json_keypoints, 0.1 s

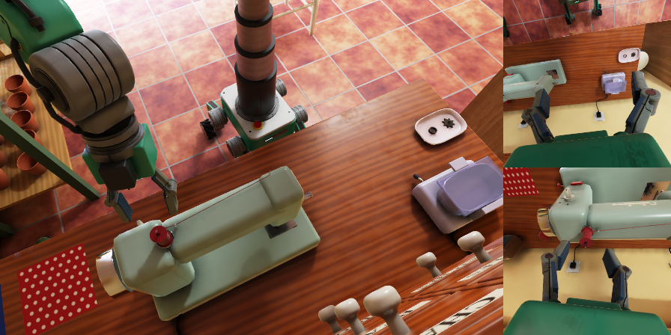R 566 -497 334, 33 -12 -94, 35 94 0, 56. L 474 -9 486, 0 0 -100, 0 100 0, 116. Camera 789 -430 789, -40 19 -90, 49 87 -4
{"right": {"points": [527.4, -482.9, 446.4, 552.9, -533.3, 333.8, 579.8, -461.7, 333.9]}, "left": {"points": [474.7, -9.5, 605.7, 474.4, 58.7, 485.9, 474.3, -77.3, 485.6]}}

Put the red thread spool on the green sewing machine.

{"right": {"points": [491.0, -469.6, 475.1, 516.1, -520.1, 362.5, 543.0, -448.6, 362.3]}, "left": {"points": [474.2, -9.6, 605.7, 473.9, 58.8, 485.9, 474.0, -77.2, 485.5]}}
